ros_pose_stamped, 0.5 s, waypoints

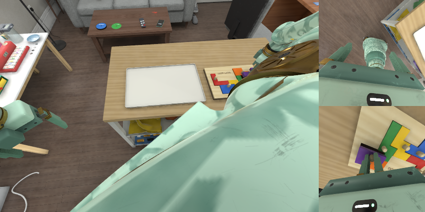R 144 -746 59, 0 0 -100, 0 100 0, 12. L 389 142 237, 0 0 -100, 0 -100 0, 110. Head -41 62. Camera 109 -43 589, 35 -31 -88, -66 -75 0
right_pose: {position: {x: 0.1438, y: -0.7462, z: 0.0594}, orientation: {x: -0.001, y: -1.000, z: 0.001, w: 0.000}}
right_gripper: {position: 0.0125}
left_pose: {position: {x: 0.3886, y: 0.1425, z: 0.2367}, orientation: {x: -1.000, y: 0.000, z: 0.000, w: 0.000}}
left_gripper: {position: 0.1100}
head: {pan: -0.721, tilt: 1.083}

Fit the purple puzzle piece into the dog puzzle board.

right_pose: {position: {x: 0.1419, y: -0.7453, z: 0.0553}, orientation: {x: 0.000, y: -1.000, z: 0.002, w: 0.000}}
right_gripper: {position: 0.0005}
left_pose: {position: {x: 0.3888, y: 0.1422, z: 0.2362}, orientation: {x: -1.000, y: 0.000, z: 0.000, w: 0.000}}
